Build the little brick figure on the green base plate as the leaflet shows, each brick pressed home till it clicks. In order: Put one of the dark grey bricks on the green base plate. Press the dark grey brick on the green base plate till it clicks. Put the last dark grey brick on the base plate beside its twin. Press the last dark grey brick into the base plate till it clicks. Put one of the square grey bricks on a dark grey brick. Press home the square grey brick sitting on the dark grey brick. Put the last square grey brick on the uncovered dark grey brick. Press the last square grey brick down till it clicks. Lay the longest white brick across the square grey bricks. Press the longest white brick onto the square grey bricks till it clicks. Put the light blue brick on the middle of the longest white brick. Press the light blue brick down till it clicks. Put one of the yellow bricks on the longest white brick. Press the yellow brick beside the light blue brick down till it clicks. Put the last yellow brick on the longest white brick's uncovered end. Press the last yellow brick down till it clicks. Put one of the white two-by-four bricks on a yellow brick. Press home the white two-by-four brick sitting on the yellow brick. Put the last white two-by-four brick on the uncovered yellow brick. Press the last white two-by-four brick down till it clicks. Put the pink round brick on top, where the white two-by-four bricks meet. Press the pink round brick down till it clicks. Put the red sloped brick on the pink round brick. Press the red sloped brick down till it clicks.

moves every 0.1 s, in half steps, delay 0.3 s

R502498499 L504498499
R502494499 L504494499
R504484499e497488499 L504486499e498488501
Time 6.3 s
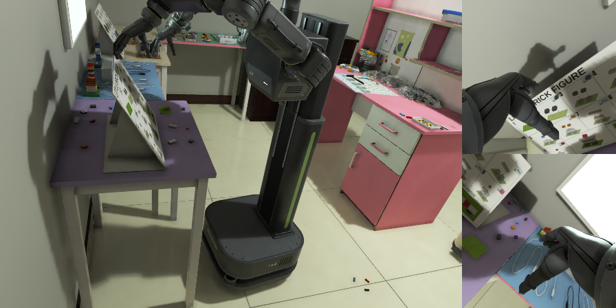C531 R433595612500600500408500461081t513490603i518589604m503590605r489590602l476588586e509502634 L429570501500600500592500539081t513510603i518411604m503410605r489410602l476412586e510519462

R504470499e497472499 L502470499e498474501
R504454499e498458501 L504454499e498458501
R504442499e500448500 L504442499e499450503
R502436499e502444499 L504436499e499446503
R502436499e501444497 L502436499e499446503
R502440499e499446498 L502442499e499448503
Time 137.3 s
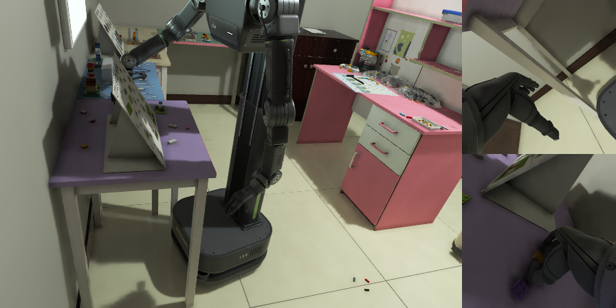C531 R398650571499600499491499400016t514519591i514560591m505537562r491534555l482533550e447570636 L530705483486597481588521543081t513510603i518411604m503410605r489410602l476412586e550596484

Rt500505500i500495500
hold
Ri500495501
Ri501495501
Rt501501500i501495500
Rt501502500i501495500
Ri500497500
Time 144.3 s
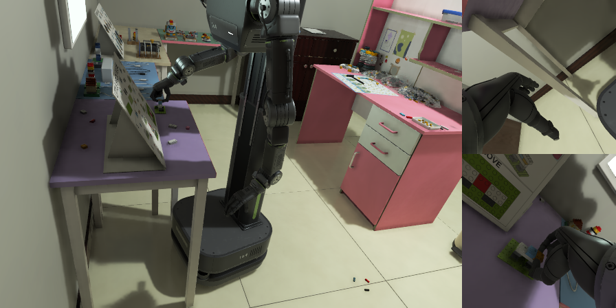C531 R436642582494600499402494479007t514525590i515551592m505538552r492536547l482535543e518575628 L530705483485597481588521543081t513510603i518411604m503410605r489410602l476412586e550596484

R505470502500502494500t499496500i499507500m500499505r500498503l500499503
R519472505501500491500r500499505
R534486510501500491500m500500505r500499504l501499504
R532504509501500493500m500500505l501499503
R519516505r500500502l501499503
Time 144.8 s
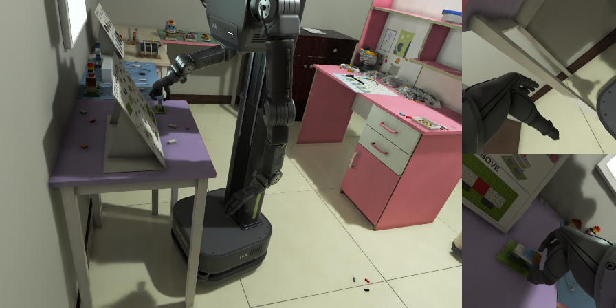C531 R436639582496600499402496480016t514519591i514558592m505537556r492534549l481534545e518574630 L530705483485597481588521543081t513510603i518411604m503410605r489410602l476412586e550596485

R505522502m500500503r500500502
R500524500
R500526500r500500502l500500501
R501530502
R503530503
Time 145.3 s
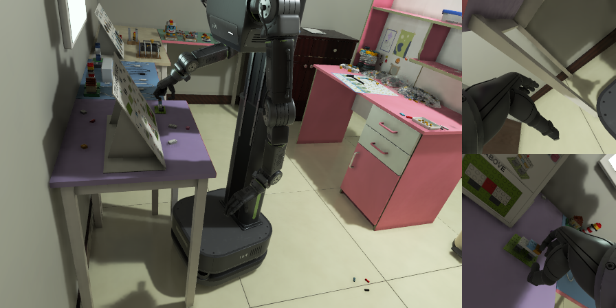C531 R441640583500600500402500480016t513519590i514558590m505537562r492534554l482532549e520572631 L530705483485597481588521543081t513510603i518411604m503410605r489410602l476412586e550596485

R505530502i499502505
R507524501i499502507
R507518501i499503508
R509508501i498503509
R509498501i498503509
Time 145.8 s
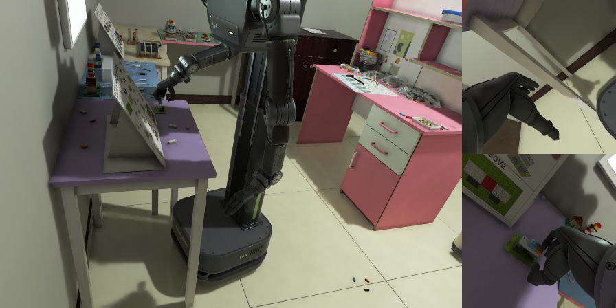C531 R440641583498600499402497480016t513519590i515558586m505537562r492534555l482532550e521572630 L530705483485597481588522543081t513510603i518411604m503410605r489410602l476412586e550596485

R506488500
R504482500i499502506
R501486502
Ri500500501
Ri501498496
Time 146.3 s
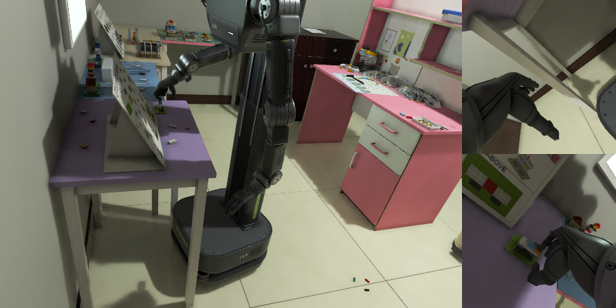C531 R442639583499600500402499480018t513519590i513561594m505537562r492534555l482532550e522571631 L530705483485597481588521543081t513510603i518411604m503410605r489410602l476412586e550596484

Ri501497495
hold
hold
L502500499
L511502496498496494500
